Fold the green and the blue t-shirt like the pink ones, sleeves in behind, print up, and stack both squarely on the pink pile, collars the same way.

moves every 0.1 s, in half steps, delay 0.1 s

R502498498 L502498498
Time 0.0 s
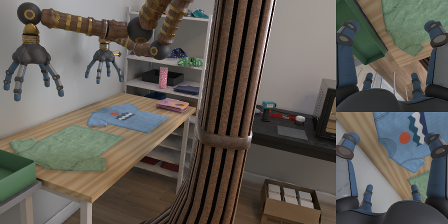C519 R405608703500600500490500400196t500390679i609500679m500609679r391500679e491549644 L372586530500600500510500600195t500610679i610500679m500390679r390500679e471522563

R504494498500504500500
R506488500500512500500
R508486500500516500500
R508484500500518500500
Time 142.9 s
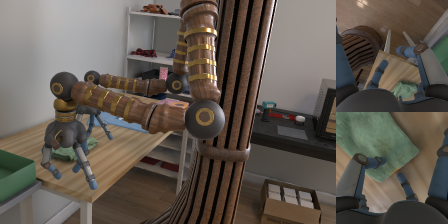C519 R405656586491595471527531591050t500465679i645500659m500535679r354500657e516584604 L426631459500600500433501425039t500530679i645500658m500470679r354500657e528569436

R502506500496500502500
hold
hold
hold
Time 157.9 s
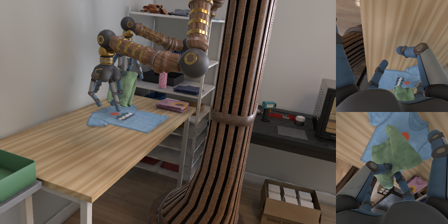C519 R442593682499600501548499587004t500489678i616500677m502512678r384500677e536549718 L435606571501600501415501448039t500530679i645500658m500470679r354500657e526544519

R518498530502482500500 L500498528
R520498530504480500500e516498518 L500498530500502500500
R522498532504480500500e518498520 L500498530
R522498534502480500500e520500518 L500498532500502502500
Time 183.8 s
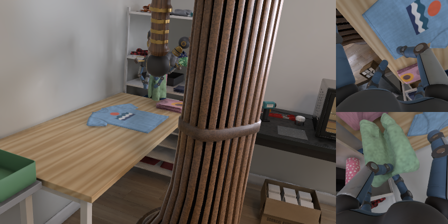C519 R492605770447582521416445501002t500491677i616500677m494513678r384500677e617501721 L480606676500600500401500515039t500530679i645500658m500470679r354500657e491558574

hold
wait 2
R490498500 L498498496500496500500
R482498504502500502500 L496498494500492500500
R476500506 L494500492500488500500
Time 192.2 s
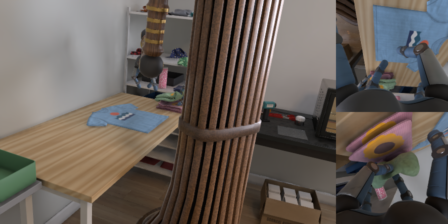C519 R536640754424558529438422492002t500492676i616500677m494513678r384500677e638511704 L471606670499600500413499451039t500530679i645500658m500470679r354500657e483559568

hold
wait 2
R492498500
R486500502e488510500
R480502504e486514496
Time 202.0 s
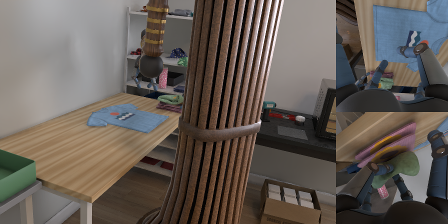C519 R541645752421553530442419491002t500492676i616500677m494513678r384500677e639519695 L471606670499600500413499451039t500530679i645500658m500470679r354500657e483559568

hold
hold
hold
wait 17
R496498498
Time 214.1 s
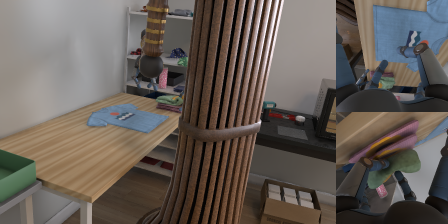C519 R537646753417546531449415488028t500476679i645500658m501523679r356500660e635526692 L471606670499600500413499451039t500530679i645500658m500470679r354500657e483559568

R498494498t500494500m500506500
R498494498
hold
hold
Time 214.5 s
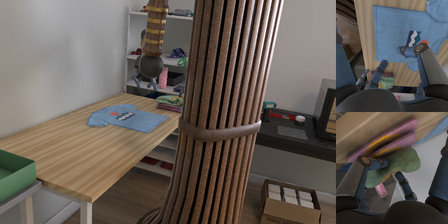C519 R536646753417546531449415488036t500472679i645500658m500527679r354500657e635525692 L471606670499600500413499451039t500530679i645500658m500470679r354500657e483559568

hold
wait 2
R508498490
R518498484
R522496480
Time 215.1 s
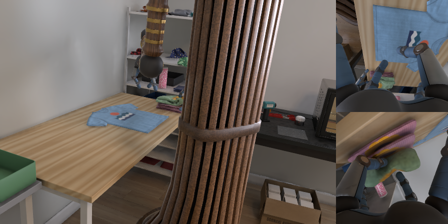C519 R538646752417546531449415488040t500470679i645500658m500530679r354500658e636525691 L471606670499600500413499451039t500530679i645500658m500470679r354500657e483559568

R522496476
R520496472
R516494468
R512492464
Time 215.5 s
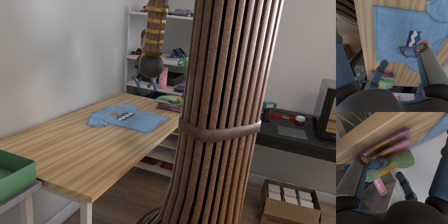C519 R542645748417546531449415488040t500470679i645500658m500530679r354500658e641525688 L471606670499600500413499451039t500530679i645500658m500470679r354500657e483559568

R508490464
R506490466
R504490470
R502482474498500494500
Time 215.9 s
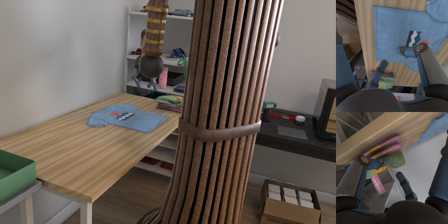C519 R545644740417546531448415488040t500470679i645500658m500530679r354500658e647524683 L471606670499600500413499451039t500530679i645500658m500470679r354500657e483559568

R500472478496500488500
R500466478494500482500
R498462476492500480500
R496456478490500478500
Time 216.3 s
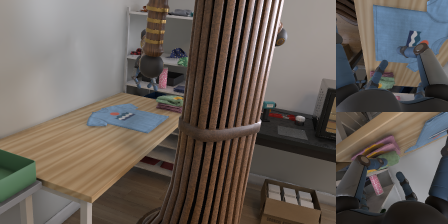C519 R545638735423556530440421491040t500470679i645500658m500530679r354500658e655520680 L471606670499600500413499451039t500530679i645500658m500470679r354500657e483559568

R492454480490498476500
R488452480490498476500
R486452484490500474500
R480450490490500474500
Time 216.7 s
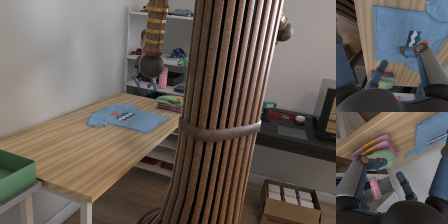C519 R544629731434571525426433497040t500470679i645500658m500530679r354500658e662512680 L471606670499600500413499451039t500530679i645500658m500470679r354500657e483559569

R474448494490498474500
R470448498490498472500e475470560
R468450504488500474500
R466452508490500474500
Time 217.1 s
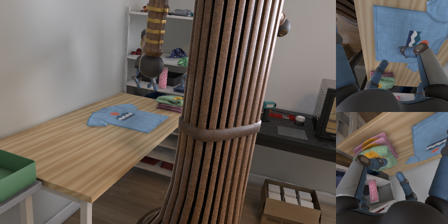C519 R539618730450585519414449501040t500470679i645500658m500530679r354500658e661506689 L471606670499600500413499451039t500530679i645500658m500470679r354500657e483559569

R464454510490500474500
R464456510490500478500
R466458510492500480500
R468462508494500480500
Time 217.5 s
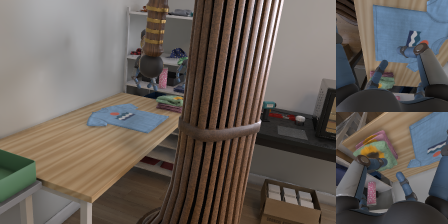C519 R532609733466593512406466505040t500470679i645500658m500530679r354500658e650499705 L471606670499600500413499451039t500530679i645500658m500470679r354500657e483559568

R472468506494500484500 L500498496
R484482502496500490500
R496492500
hold
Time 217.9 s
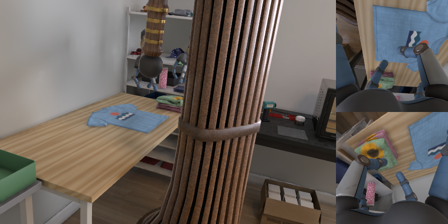C519 R528603734476597509403476506040t500470679i645500658m500530679r354500658e640494714 L471606670499600500413499451039t500530679i645500658m500470679r354500657e483559568

hold
hold
hold
R496500496
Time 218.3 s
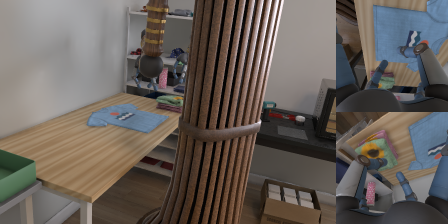C519 R528603734476597509403476506040t500470679i645500658m500530679r354500658e639494715 L471606670499600500413499451039t500530679i645500658m500470679r354500657e483559568

hold
hold
hold
R488498506500496496500
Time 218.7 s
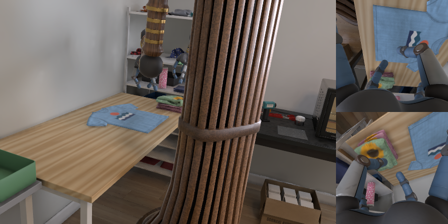C519 R528604734476597509403476506040t500470679i645500658m500530679r354500658e639494715 L471606670499600500413499451039t500530679i645500658m500470679r354500657e483559568

R476498518498492492500
R468498526496490488500
R466498530496490484500
R464498530496488484500
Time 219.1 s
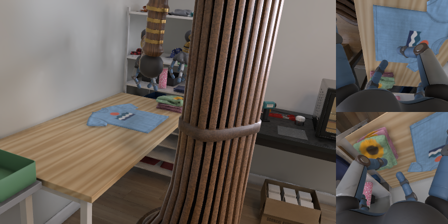C519 R523604739482598505402482500040t500470679i645500658m500530679r354500658e631492720 L471606670499600500413499451039t500530679i645500658m500470679r354500657e483559568

R464496532496488484500
R464496530498490486500
R464496528498490486500e422486525
R470498524498490486500e426486521
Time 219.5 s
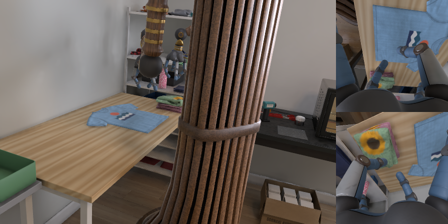C519 R515604746494600502401494492040t500470679i645500658m500530679r354500658e614489727 L471606670499600500413499451039t500530679i645500658m500470679r354500657e483559568

R474496520498492490500e438492513
R484496510
hold
hold
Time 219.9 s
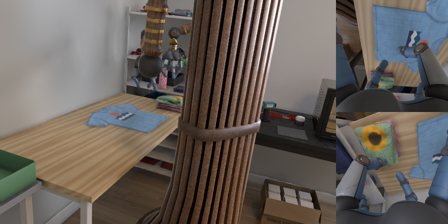C519 R511603750500600500401500487040t500470679i645500658m500530679r354500658e602486730 L471606670499600500413499451039t500530679i645500658m500470679r354500657e483559568

hold
hold
hold
R494508500500492498500t500495500m500505500
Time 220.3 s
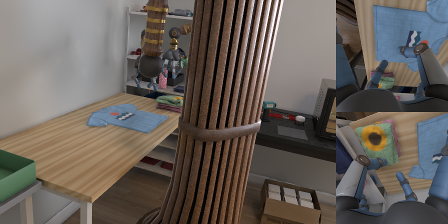C519 R511603750500600500401500488040t500470679i645500658m500530679r354500658e603486730 L471606670499600500413499451039t500530679i645500658m500470679r354500657e483559568

R490516504500482498500
R488520506500478500500
R488520508502476500500
R488524508502474500500
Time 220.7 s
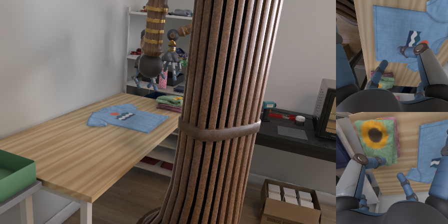C519 R509607751500600500403500474050t500465679i645500658m500534679r354500658e599488730 L471606670499600500413499451039t500530679i645500658m500470679r354500657e483559568

R486526506500474500500
R484526508500472500500
R482526510502470500500e464510498
R484528510502470502500e464510498
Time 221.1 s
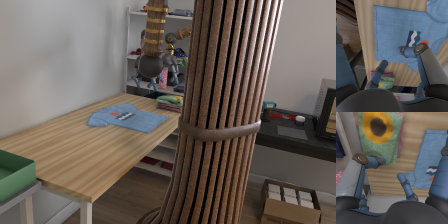C519 R506614754501600500411500454050t500465679i645500658m500535679r354500658e593490729 L471606670499600500413499451039t500530679i645500658m500470679r354500657e483559568

R484528510500470502500
R486528510500470500500
R484528508502470500500
R484526508502472500500
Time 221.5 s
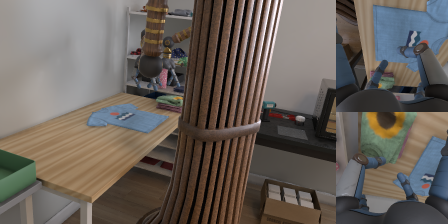C519 R502621757500600499425500434050t500465679i645500658m500535679r354500658e586493728 L471606670499600500413499451039t500530679i645500658m500470679r354500657e483559568

R484524508502472500500
R486524508502474500500
R486524506502476500500
R488520506502480500500
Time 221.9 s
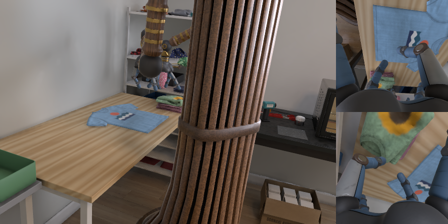C519 R499627759500600500440500420050t500465679i645500658m500535679r354500658e579497726 L471606670499600500413499451039t500530679i645500658m500470679r354500657e483559568

R490514506500482502500
R496506502
R498500498502498500500
R500498496
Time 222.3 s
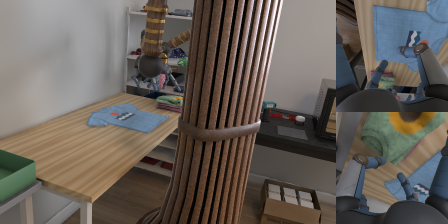C519 R497630760500600500449500414050t500465679i645500658m500535679r354500658e575500724 L471606670499600500413499451039t500530679i645500658m500470679r354500657e483559568

hold
hold
hold
R500496498
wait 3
R502504496500506500500t500506500m500494500e488502498
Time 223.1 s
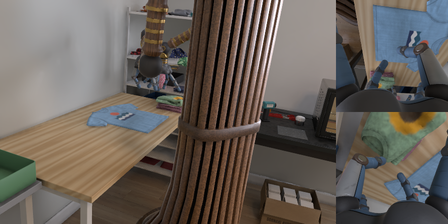C519 R497630760500600500449500414050t500465679i645500658m500535679r354500658e575499725 L471606670499600500413499451039t500530679i645500658m500470679r354500657e483559568

R502510496500512500500
R502514496500516500500t500506500
R502516494500518500500t500506500m500494500
R502516494500520500500t500504499m500494498r501500501
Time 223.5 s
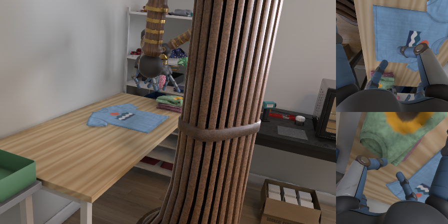C519 R497632760500600500442500418039t500471679i645500658m500530679r354500658e574500724 L471606670499600500413499451039t500530679i645500658m500470679r354500657e483559568

R502518496500522500500t500510495i495500504m500485493r506500505
R502520494500524500500t500502499i501500500m500497499r500500499
R502520494502524500500t500506498i497500503m500492497r503500503
R502520496502522500500t500507497i493500506m500490495r508500506
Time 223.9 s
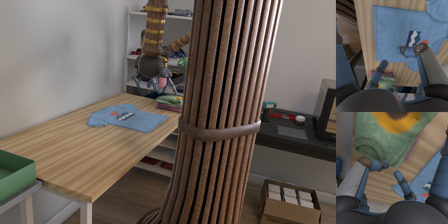C519 R498637760500600499429500429021t500479676i643500660m500519675r358500661e573504721 L471606670499600500413499451039t500530679i645500658m500470679r354500657e483559568

R502520496500520500500t500498501i501500499m500502501r498500498
R500516496500520500500t500494503i503500497m500508504
R500516496502520500500e480510490
R500516494502516500500r496500497
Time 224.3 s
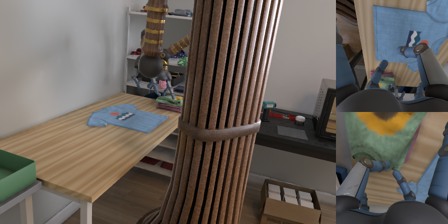C519 R498641760500600500418500442021t500479677i643500660m500519676r358500660e571508719 L471606670499600500413499451039t500530679i645500658m500470679r354500657e483559568

R502510496500514500500
R500504496500508500500
hold
hold
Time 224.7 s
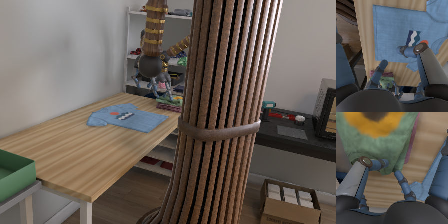C519 R498645759500600500413500451030t500475679i645500658m500524679r353500657e569509718 L471606670499600500413499451039t500530679i645500658m500470679r354500657e483559568

Rt500502500m500499500
Rt500503498i499500501m500496498r502500501
Rt500502500i501500500m500499500r501500500
Rt500503499i499500501m500496499r501500501
Rt500500501i501500500m500500501r498500499
